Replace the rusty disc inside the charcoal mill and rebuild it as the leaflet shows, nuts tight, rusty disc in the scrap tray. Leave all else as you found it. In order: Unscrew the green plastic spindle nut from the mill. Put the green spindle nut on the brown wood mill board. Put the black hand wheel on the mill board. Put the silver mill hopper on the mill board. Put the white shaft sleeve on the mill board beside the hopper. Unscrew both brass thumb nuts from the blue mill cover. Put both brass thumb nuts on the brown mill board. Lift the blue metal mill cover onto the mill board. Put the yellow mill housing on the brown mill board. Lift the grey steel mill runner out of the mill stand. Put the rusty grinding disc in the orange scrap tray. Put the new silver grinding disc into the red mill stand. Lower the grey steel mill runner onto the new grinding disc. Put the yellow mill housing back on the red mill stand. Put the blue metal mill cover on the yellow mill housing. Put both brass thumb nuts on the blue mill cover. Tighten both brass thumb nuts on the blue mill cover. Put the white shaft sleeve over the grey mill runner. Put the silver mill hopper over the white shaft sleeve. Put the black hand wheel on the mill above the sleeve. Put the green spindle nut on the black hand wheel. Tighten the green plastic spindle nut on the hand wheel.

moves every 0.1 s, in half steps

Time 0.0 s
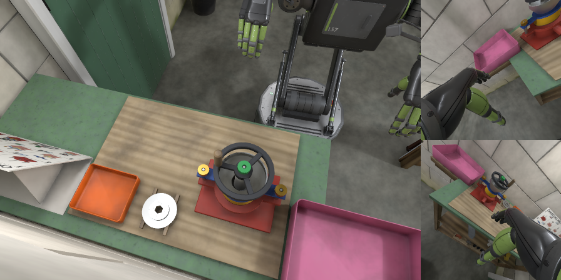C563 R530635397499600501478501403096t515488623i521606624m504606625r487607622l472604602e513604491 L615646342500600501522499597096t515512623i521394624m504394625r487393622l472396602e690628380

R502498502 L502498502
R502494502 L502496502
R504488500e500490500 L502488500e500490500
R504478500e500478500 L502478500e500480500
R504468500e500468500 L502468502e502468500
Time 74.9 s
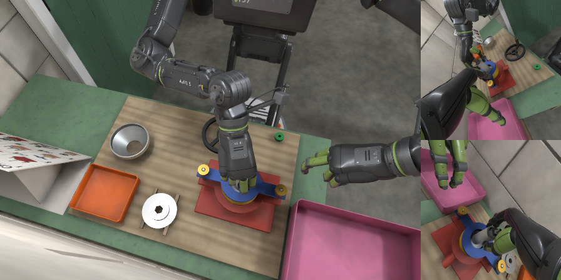C563 R516652302500600500516500401031t515523625i524568625m507569625r490540566l478539560e459629376 L565638299500600500598500478096t515512623i524395625m506394626r490460566l479461559e633599349

Rt500499500i500495500m500495500
Rt500499500i499500500m500495500
Rt500506499i499498499m500499499
Rt501515497i499496499m499498499r500500498l501501498
Rt501516496i500494498r500500497
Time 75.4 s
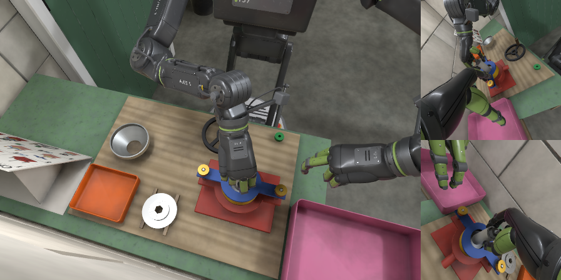C563 R516652302500600500516500401028t515524624i523567625m506567625r490540565l479539559e459629376 L565638299500600500598500478096t515512623i524395625m506394626r490460566l479461559e633599349

Rt501513497m500496498l501501497
Rt502513497i499492498m500495498r500500497
Rr500500497l500500498
Rt502513497r500500497l500500498
Rt502514497r500500497l500500498
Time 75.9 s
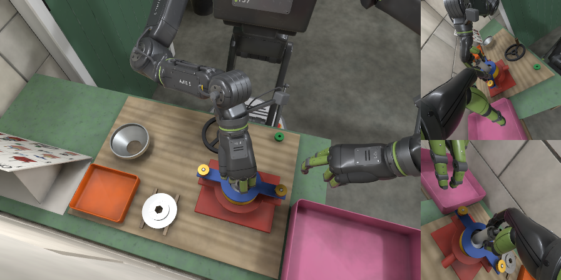C563 R516652302500600500515500401027t515525624i524567625m506566625r490540561l479540555e459629376 L565638299500600500598500478096t515512623i524395625m506394626r490460566l479461559e633599349

Rm500495498r500500497l500501498
R500490502t502515497i499492498l500501498
R500476502r500501498l500501498
R498458502i499491498r500501498l500501498
R498440502t502517496m500494498
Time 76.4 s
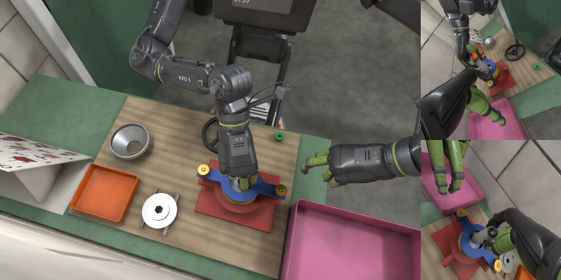C563 R516646302500600500515500401027t515525624i524567625m506566625r490541557l478541552e459627375 L565638299500600500598500478096t515512623i524395625m506394626r490460566l479461559e633599349

R500428504t502518495i498490497r500501499
R500424504l500500499
R500424502r500501499e507448482
R498426504r499501499
R496426504
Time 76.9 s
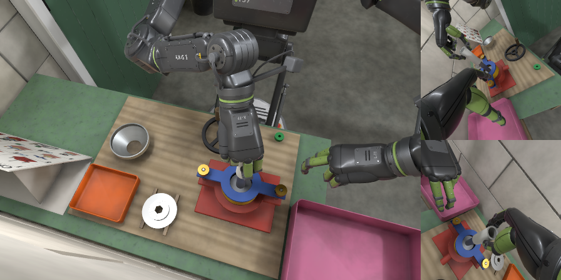C563 R516626302500600500515500401026t515525624i524567625m506566625r490542556l478542551e460615371 L565638299500600500598500478096t515512623i524395625m506394626r490460566l479461559e633599349

R498426504e502446490
R489436512e486440495
R473454525e464450506
R452474540500502500500e437464521
R431488555500504498500e422482533
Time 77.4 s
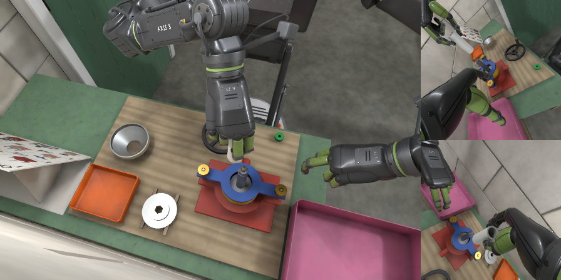C563 R509614308500600499514499401026t515525624i524567625m506566625r490542556l478542551e453603372 L566638299500600500598500478096t515512623i524395625m506394626r490460566l479461559e633599349

R419496566e418504542
R415498570502502500500e418514550
R413500572502504500500
R415498570502504500500
R413498572502504500500
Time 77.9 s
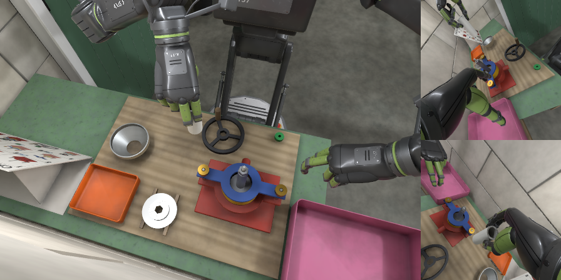C563 R486614326500600500511500401026t515525624i524567625m506566625r490542556l478542551e431605386 L565638299500600500598500478096t515512623i524395625m506394626r490460566l479461559e633599349

R413500572
R411500572500504500500
R411500570
R413500570502504500500
R415498570502504500500
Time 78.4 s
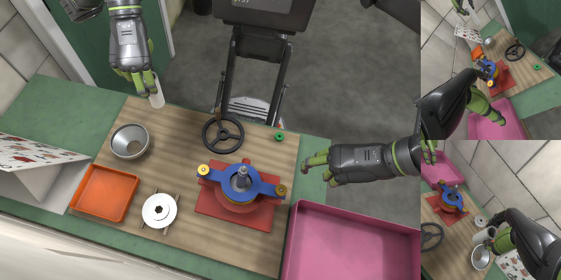C563 R463614345501600500507500400026t515525624i524567625m506566625r490542556l478542551e414608408 L565638299500600500598500478096t515512623i524395625m506394626r490460566l479461559e633599349

R415502570
R415508570500504502500
R417518568500506500500
R421532565502506500500
R427548559502504500500
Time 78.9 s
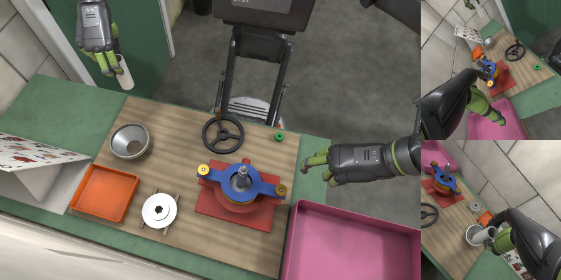C563 R440620362500600500503500400026t515525624i524567625m506566625r490542556l478542551e405607442 L565638299500600500598500478096t515512623i524395625m506394626r490460566l479461559e633599349

R438566551500504500500
R450580542500504500500
R463592532500504500500
R475600521
R487604511500502500500
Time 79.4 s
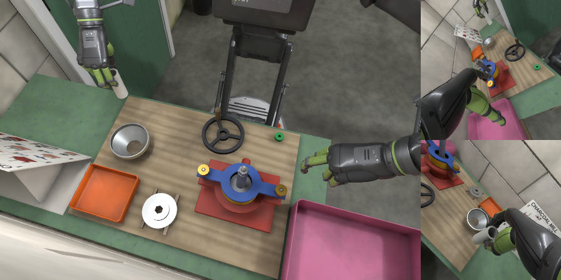C563 R429645371500600501501501400026t515525624i524567625m506566625r490542556l478542551e408590468 L565638299500600500598500478096t515512623i524395625m506394626r490460566l479461559e632599348

R494604504498504500500
R498602502
R500592502
R502574502500502502500
R502554502
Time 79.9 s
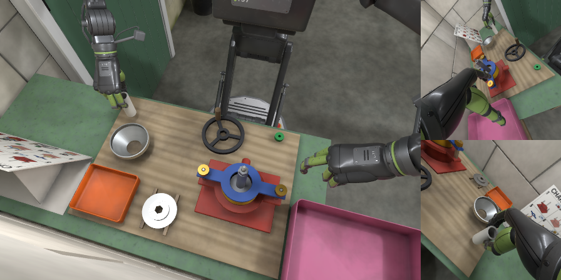C563 R429669372500600500499500400026t515525624i524567625m506566625r490542556l478542551e407595465 L565638299500600500598500478096t515512623i524395625m506394626r490460566l479461559e632599348

R502536500
R502526500
R502522502
R502516502
R502506502
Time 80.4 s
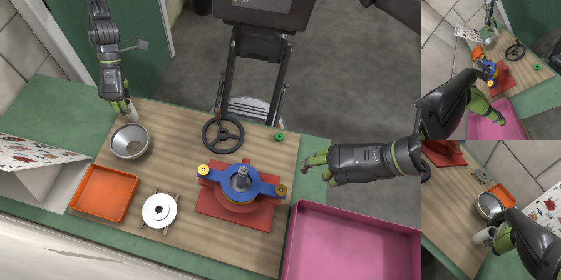C563 R429676371500600500499500400026t515525624i524567625m506566625r490542556l478542551e406598463 L565638299500600500598500478096t515512623i524395625m506394626r490460566l479461559e632599348

hold
hold
hold
hold
R502498502
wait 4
Rt504517495i498489497r500501500
hold
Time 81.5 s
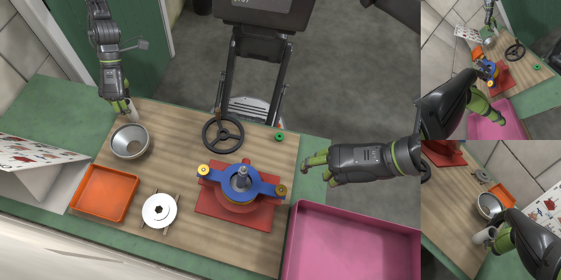C563 R429676372500600500499500400026t515525624i524567625m506566625r490542556l478542551e406598463 L565638299500600500598500478096t515512623i524395625m506394626r490460566l479461559e632599348

hold
R500500502t502512497i499492498m500496499 Lt500491502i500507501m501507500
Rt500504500i500498500m500499500 Lt500486502i500512501m501512500
R500502502t499499500i500501500m500502500 Lt500486501i500511500m500511500
R500498500t499497500i500503500m500504500 Lm500511500
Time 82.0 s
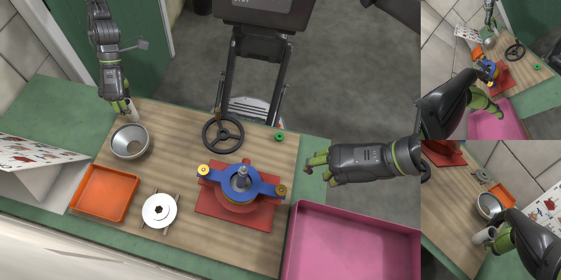C563 R429676372500600500499500400030t515523624i524568625m506567625r490543556l478542551e406598463 L565638299500600500598500478078t515499625i524408626m506405626r490460566l479461559e632599348

R500482502t500495500i500506500m500506500r500499500 Li500507499m500512500
R502456502t500495500i500506500m500506500r500500503l500499501 Li500511500m500512500
R502428502500504500500t500498500r500500504l501498505 Lt500499498i500512500m500512500
R504408500500508500500r500499504l501499504 Lt500492499i500512500m500511500
R512398495500512500500r500498506l501498504 Lt500489500i500505500m500505500
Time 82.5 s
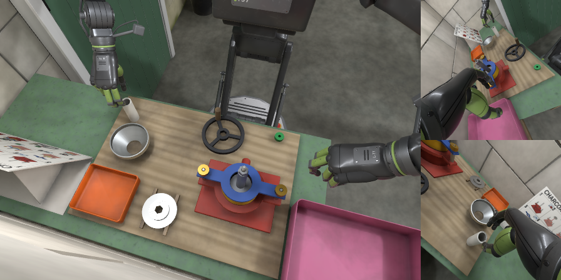C563 R429660371500600500494500400040t515519624i524574625m506574625r490542560l478540555e407593466 L565638299500600500598500478053t515491624i524423625m506424626r490460566l479461559e632599348

R523400485500514500500l501498503 Lt500489500i500505500m500504500
R538416466500514500500r500499505l501499503 Lt500498500m500503499
R552436450500516498500r500500502 Lt500491499i499508499m500507498r500500498l500500499
R565462437502516498500m500500501r500500502 Lt500496500i500501500m500500499r500500501l500500501
R573482429502516500500l500500501e509604346 Lt500497500i500501500m500499500r500500501l500500501
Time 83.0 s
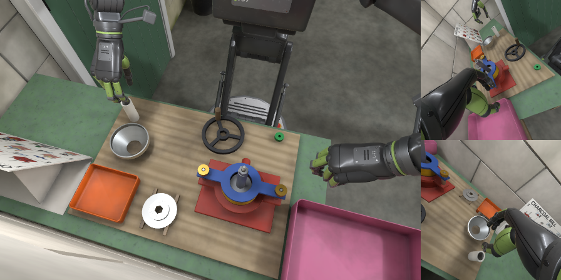C563 R442643359501600500480500402040t515519624i524574625m506574625r490540566l479539558e405609450 L565638299500600500598500478037t516480624i523428625m506428624r490460566l479461559e632599348

R579492425500516502500 Lt499500500i500497500m500497501r500500501l500500501
R579494427500514502500 Li500498500
R579498427500512502500l500501501
R577498427500512502500 L500498504
R577498427500514500500 L486500501
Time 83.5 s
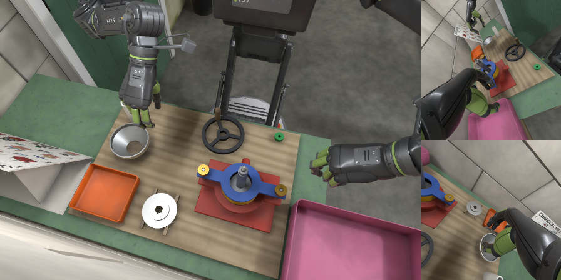C563 R463642338500600501467501406040t515519624i524574625m506574626r490540566l479539560e416624411 L565638299500600500598500479040t515481624i524426625m506426625r490460566l479461560e633599348

R577498427498514500500 L468504499500498500500
R575498427498512500500 L444510498500496500500
R573498427500512500500 L428514495500494500500
R573500429500516500500 L418516494500494500500
R573506433498518500500 L418520494498494500500e447502476
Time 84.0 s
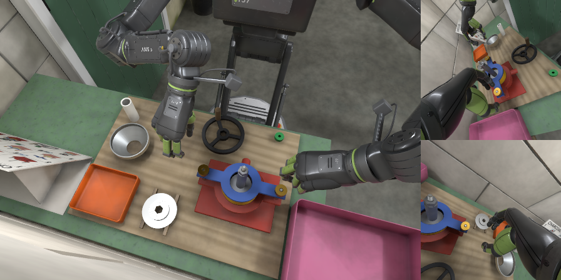C563 R483642318500600501455501411040t515519624i524574625m506574626r490540566l479539560e437624386 L548642297500600501598500482040t515481624i524426625m506426625r490460566l479461560e623601343

R561520445e566494453 L436530497498496500500
R544534458498504500500e545502474 L458536500
R523536477e524510491 L478534503
R508534492 L492528504
R500518500 L496512502
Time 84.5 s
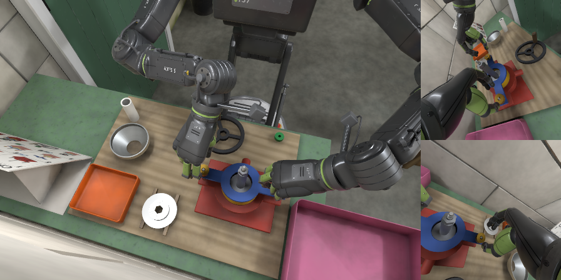C563 R492651310500600500452500413040t515519624i524574625m506574626r490540566l479539560e448626379 L540651296500600500599500484040t515481624i524426625m506426625r490460566l479461560e616603341

hold
hold
L500496502500498500500
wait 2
L500498504
hold
R498500504 L500500502
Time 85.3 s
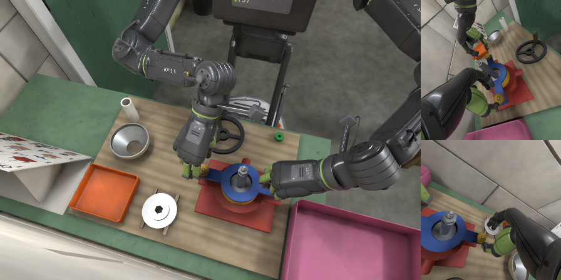C563 R492651310500600500452500412040t515519624i524574625m506574626r490540566l479539560e448626379 L540651296500600500599500485040t515481624i524426625m506426625r490460566l479461560e617604341

R500512504 L502508498
R502524504 L504520496
R500536502 L504528498
R498538502 L502532500
R498532504 L500526502
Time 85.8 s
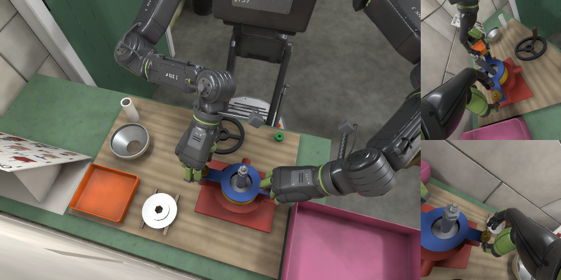C563 R492658310500600500452500412040t515519624i524574625m506574626r490540566l479539560e448630381 L541657295500600500599500485040t515481624i524426625m506426625r490460566l479461560e616607341

R500522504 L500516504
L500508504
hold
R500498502
L498496502
hold
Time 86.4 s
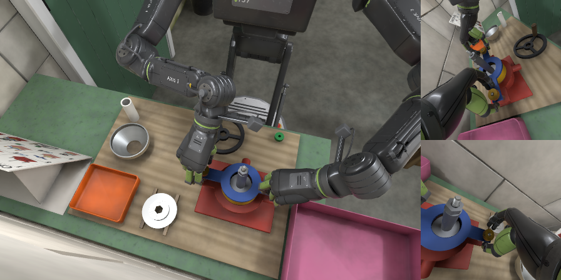C563 R492662310500600500452500412040t515519624i524574625m506574626r490540566l479539560e448632382 L541660295500600500599500485040t515481624i524426625m506426625r490460566l479461560e616608341

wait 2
Rt500505500i500495500m500494500 Lt500495500i500505500m500505500
hold
Rt500505500i500495500m500494500 Lm500505500
Rt500504500i500495500m500494500 Lt500496500i500505500m500505500
Rt500504500i500495500m500494500 Lm500505500
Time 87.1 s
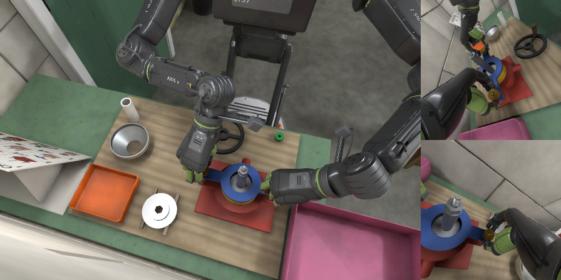C563 R492662310500600500452500412028t515525624i524568625m506567626r490540566l479539560e448632382 L541660295500600500599500485029t515476624i524431625m506432625r490460566l479461560e616608341

Rt500504500i500495500m500494500 Lt500497500i500505500m500505500
Rt500502500i500494500m500499499 Lt500501500i500505500m500505500
Rt500499500i500495500 Li500502500m500501500
Rt500502500i500499500m500496499 Lt501488497i499505498m500505498r500500499l500500499
Rt501515496i499494498m500490497r500500498l500500499 Lt502475492i498511496m499510495r500500497l501500497
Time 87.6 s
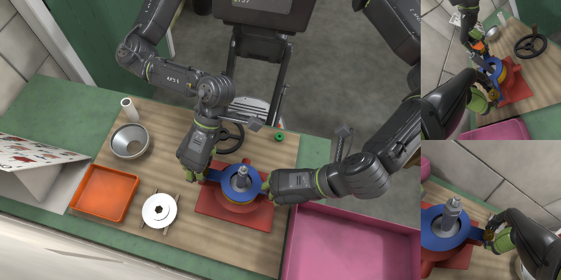C563 R492661310500600500452500412023t515526625i524563626m506564626r490540566l479539560e448632382 L541660295500600500599500485022t515474624i524436625m506437625r490460566l479461559e616608341

Rt502526492i498489496m499486495r500500497l501500497 Lt504466487i498516494m499515492
R500498504500496500500t502526491 L500498504500498502500t504469488m499515493r500500497l501499497
R498498504500484500500t502526491i498488496m499485494r500500497l501501497 L498496504500486502500t504469488i498516494m499515493r500500497l501500497
R498498504500470500500r500500497l501500498 L498496504500468500500r500500497
R498496504500450500500t501527490i498487495m500484493l500500498e463490518 L498496504498448498500r500500497l500500498
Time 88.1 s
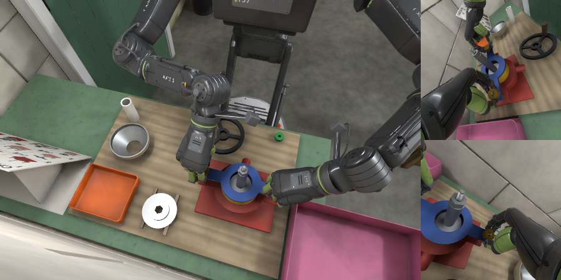C563 R492662310500600500467500406019t517529624i524562625m506563626r490540562l479540556e446631383 L541660295500600500600500501019t514471623i525437625m505439624r490460561l479461555e619608342

R498496504500434500500t501528489r500500497l500500498 L498498504498434500500
R498496504498434500500t501531487i497485494m499483492l500500498 L498498504498434500500r500499497l500500498
R500496504498440498500t502533486i497484494m498482491r500501497l500501498 L498496504500440500500e518476507
R500496502500442498500m498481491r500501497l500501498 L498496502500444502500m501513494r500499498l500499498
R498496502500446498500l500501498 L498496502500448502500
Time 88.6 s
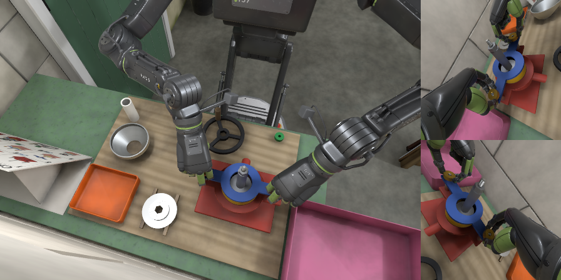C563 R492662310500600501523501403018t517529624i524562625m505563626r490541558l478541552e436629389 L541660295500600500584500554019t513471624i525437625m505439624r490459558l479460552e626602345

R498496502498468498500 L496496502500466502500t506469488r499499498
R498496502498488500500t501532487r500501499l500501499
L496496504500498500500r500499499l500499499
hold
Rt500533486r499501499
Rt499525491i497488496m500486494r500501499 Lt505476492i497512496m500510496r500499500
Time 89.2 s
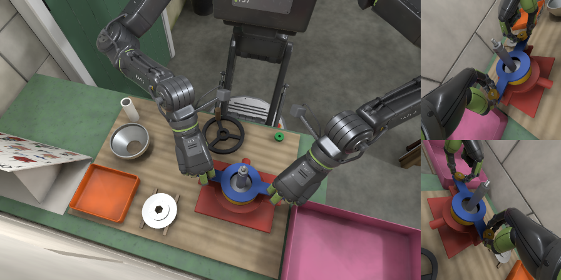C563 R492662310500600500533500406019t517529624i524562625m504563626r490542556l478542551e435628390 L541660295500600500578500563019t513472624i525437625m506438625r490458556l478459551e627602345

Rt499509498i499496499m500495499r500501500 Lt502492498i499504499m500504499
Rt500499500i500501500m500501500r500499500 Lt500501500i500499500m500499500r500501500
Rt500497500i501503500m500503500 Lt500503500i500497500m500497500r500501500
Rt500496500i500505500m500505500 Lt500504500i500495500m500495500
Rt499489500i500513500m501513499r500500503l501498502 L498498504t502509500i499488500m500487500r500501504l500501504
Rt498490500i499510500m501510499r500499504l500499503 Lt503509500i499491500m501489500l500501503
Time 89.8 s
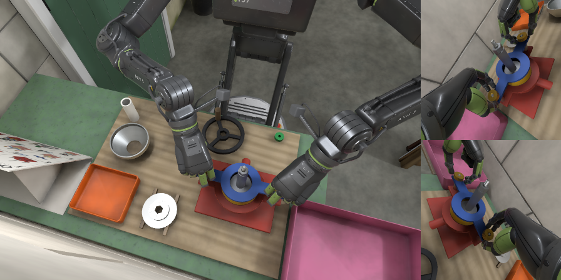C563 R492661310500600500533500406037t517520625i524572626m505572626r490541558l478541552e435628390 L541660295500600500578501563036t513480624i525428625m506429625r490459558l478459553e627602345

Rt498495500m501506499r500499507l500498506 Lt502505500m501493500r500501507l501502506
Rm501501500l500500504 Lt501500500l500500503
Rr500500504l500500502 Lr500500504l500500503
R494498504t500501500r500500502l501500502 L500498508l500500502
R463496512r500500502l500500502 L498498540r500500502
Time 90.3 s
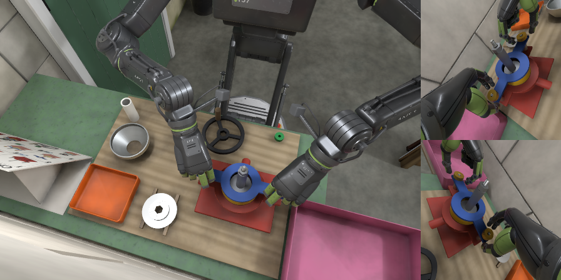C563 R491661310500600500533500406043t515518625i524575625m506575625r490540564l478540558e435628390 L541660296500600500578500563042t515481624i524425625m506425625r490460565l478460558e627602345

R443496521r500500502 L499496564
R481498521l500500501 L511496527l500500501e512494507
R541500518e513500489 L525496469
R573500525 L545498442m499502500
R579500530i502493500l501499501 L555500444m498505500
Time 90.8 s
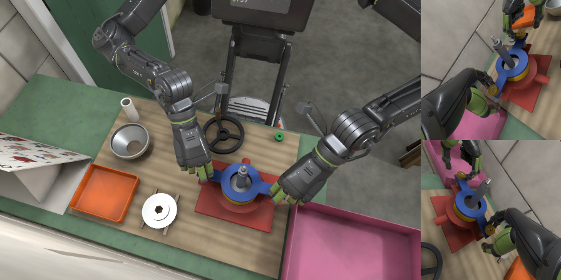C563 R493661314500600499532499405047t515518625i524578626m505582626r490540566l478540559e433628392 L546660294500600500578500562044t515481624i525421625m506424625r490460566l478460559e630601347

R554500494i501492499m501496499 L510498456m499503500
R520496451i500498500m501492499 L455494472i499503500m500501500
R482496449m500498500 L438496499m501499500
R457498474i500502500 L457500526
R453498486i500501500 L466498539
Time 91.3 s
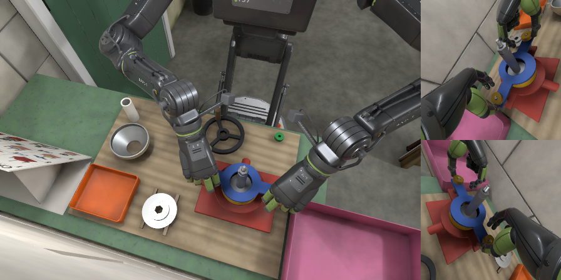C563 R494661307500600500533500406045t519515625i524575625m506575625r490540566l479539560e438628387 L539660292500600500578500563044t511484624i524425625m507425625r490460566l478460559e624602344

R454496488 L470494543t504498501
R449496518t495505499 L496496554e514494507
R454498550t497504499 L529498557e543492522
R500498550t499501500 L543496518e537494520
R551498530 L541496468
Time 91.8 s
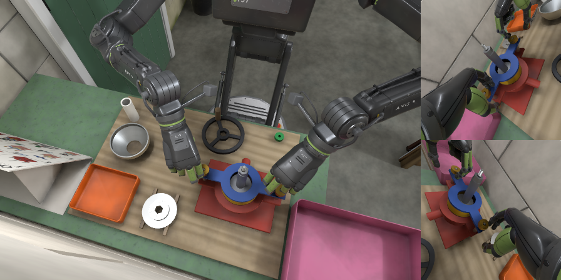C563 R486661313499600499532499405043t514519624i522579626m506575626r490540566l479539560e430628394 L541659301499600500578501562043t516481625i524425625m508422626r490460566l478460559e630600347

R573500525 L547498444t499500500
R579502530t501500500i502493500 L553502444m498504499
R554500494i501492499 L508500458m499503499
R522496451i500498500m501492498 L453496474m500501500
R482496449m500498499e519484477 L440494501
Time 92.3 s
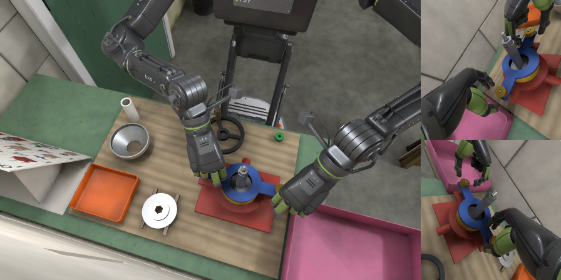C563 R499661309499600500533500406041t515519624i524574625m506574625r490540566l479539560e438629387 L542660290499600500578501563041t515481625i524425625m506425625r490460566l478460559e626601345

R457500474e492486500 L457498526
R453498486i500501500m500501500 L466496537
R454496488 L468496543t504499500
R449496518t495505500 L496496554t506496500
R454498550 L529498559e543492522
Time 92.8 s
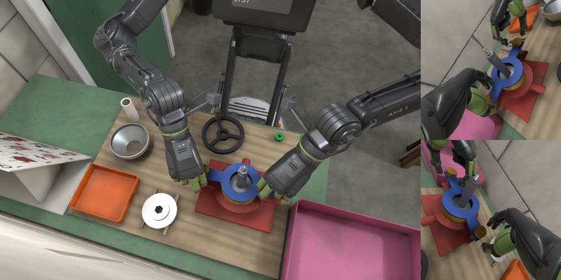C563 R485661309500600500533500406042t515519625i524575626m506575625r490540566l479539560e434627390 L538660300500600500578500563042t516482625i524425625m507425625r490460566l478460559e625601344

R500498548t500501500 L543498520t500499500
R551496528 L539496468
R573500525 L547498442
R579502530i501493500 L553500442m498504499
R554500494i500492499m501496500 L508500458
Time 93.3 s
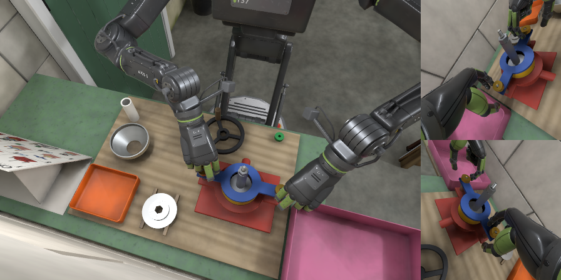C563 R497661315500600500533500405043t515519625i524576626m506578625r490540566l479539560e434629391 L548660291500600500578500563042t515481625i524424625m506425625r490460566l478460559e631600347

R522496451i500498500m501492499 L453496474
R482496449m500498500 L440496501
R457498474500500498500i500501500 L457498526
R453498486 L466498539e488490493
R454496488e486490507 L468496543e488492495
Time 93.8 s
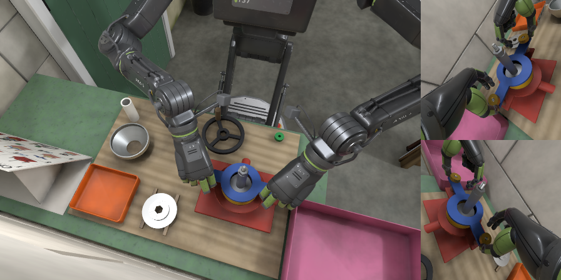C563 R491661306500600501533500406046t518514625i524575625m506575625r490540566l479539560e437628387 L537660295500600500578500563045t512485625i524425625m506425625r490460566l478460559e624600343

R449496518t495505499 L496496554t505496499e514496507
R454498550 L531498559
R500500550t499501500 L543498520t500499500
R551496528 L539496468t499500500
R575500525t501499500 L549498442
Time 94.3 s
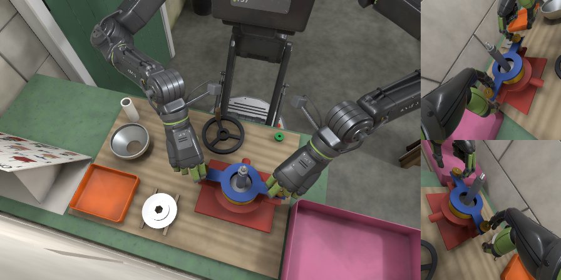C563 R489661313500600499532499405045t514519624i522582626m506575625r490540566l479539560e431628393 L543659298500600500578501562043t515481624i524425625m507421626r490460566l478460559e630600347

R581500530 L555500442
R554500494i501492499 L508498458
R522498451i500498500m501492499 L453496474
R482496449m500498499 L440498501
R457498474i500501500m500501500 L457498526e478494489
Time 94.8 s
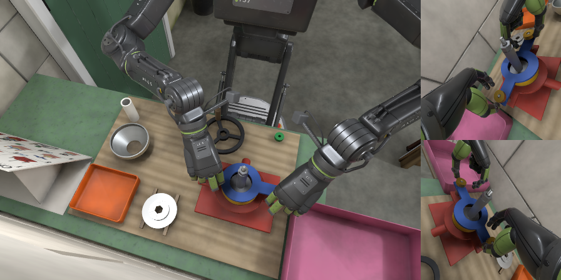C563 R496661307500600501533500406042t516517624i524574625m506574625r490540566l479539560e439628387 L540660291500600500578500563042t514482624i524425625m506425625r490460566l478460559e624601344

R453498486i500501500m500501500 L466496537e488488493
R454496488 L468496543t503499500e488492493
R451496518t495505500e467494527 L496496556t505496500
R454496550 L529496559
R500498548t500501500 L543496518t501499500
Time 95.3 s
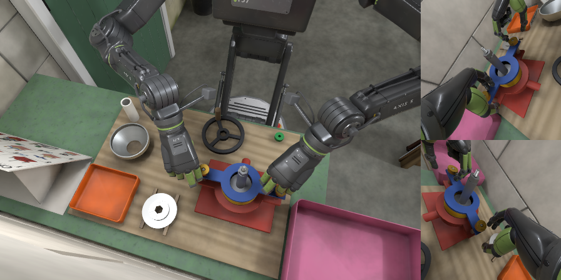C563 R484661312500600500532500405042t514519624i524575625m506575625r490540566l479539560e431627393 L540659303500600500578500563042t516482624i524425625m506425625r490460566l478460559e628598346

R551500530 L541500468
R575500525 L549500442t499500500
R579500530i502493500 L553500442m499504499
R554500494i501492500 L508498456
R522498449i500498500m501492499 L453496472i499503500
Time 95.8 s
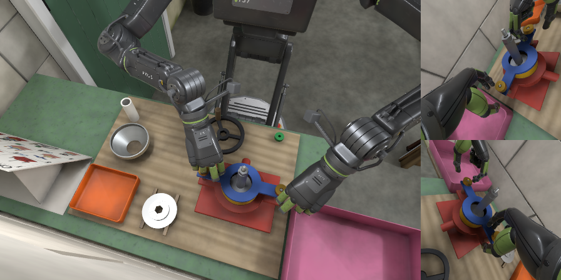C563 R499661312500600500533500405042t515519624i524574626m506576625r490540566l479539560e436629389 L546659290499600500578501563042t515482624i524425625m506425625r490460566l478460559e629599347

R482496449m500498500 L440496501
R457498474i500501500 L457498526
R451498486i500501500m500501500 L466496539
R454496488t496502500 L470496543t503498500
R451496518t495505500 L496496554t505495500
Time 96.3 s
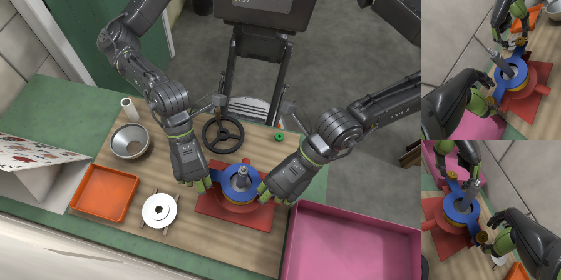C563 R489660306500600500533500406043t515517625i524575625m506575625r490540566l479539560e436627388 L536659297500600500578500563043t514483624i523425625m506425625r490460566l478460559e623599343

R456498552 L531498559e543492522
R498498550t500501500 L543496518t501499500
R549496528 L539496468
R575500525 L547500444t499501500i500499500
R581502530i502493500 L555502444
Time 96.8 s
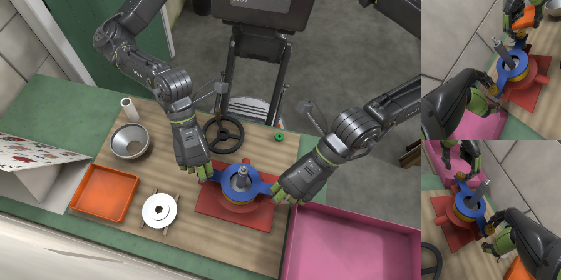C563 R493660314500600499532499405047t515519625i524578626m506582626r490540566l479539560e433629392 L546659294500600500578500562044t515481624i524421626m506424625r490460566l478460559e630599347

R554500492i501492499 L510500456i500502500
R522496449i500498500m500492499 L453496472
R484496449m500498500 L438496501
R457500476i500501500e492488498 L457498526
R451496486 L466496539e488492493
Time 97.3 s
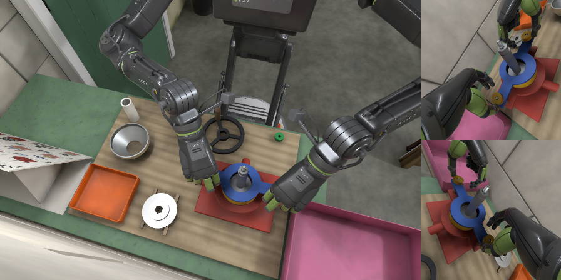C563 R494661307500600501533501406044t519516625i524574625m506575625r490540566l479539560e438627387 L539659292500600500578500563045t511484624i524425626m506425625r490460566l478460559e624599344

R459494486 L470496537t503498500e486490493
R488496507t496505499 L499496518t505495500
R513500533t498504499 L532498497
R519500531t500501500 L534498496t501499500
hold
